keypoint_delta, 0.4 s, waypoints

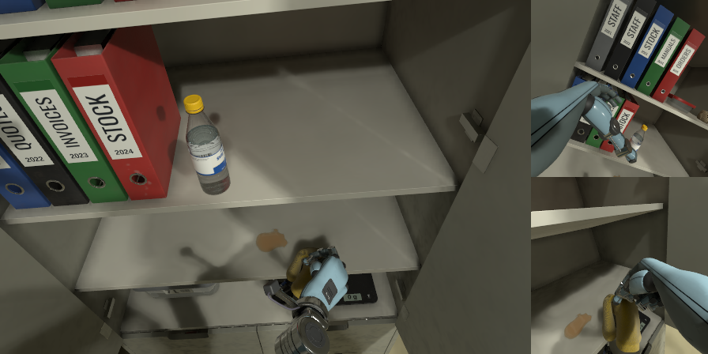R 42 697 407, -47 65 60, 79 0 61, 0, tips 17 80 123, 17 99 126, 7 72 74, -9 65 57, -22 63 51. L -392 186 228, 89 37 28, 24 15 -96, 108, tips 16 -23 126, 25 -155 127, 7 -155 127, -11 -156 122, -28 -156 103. Camera 1826, -6 72 70, 100 9 0

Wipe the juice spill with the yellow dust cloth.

R477529599476500473471501479t501511495i503482494m500498497r500500500l501499501 L501500501
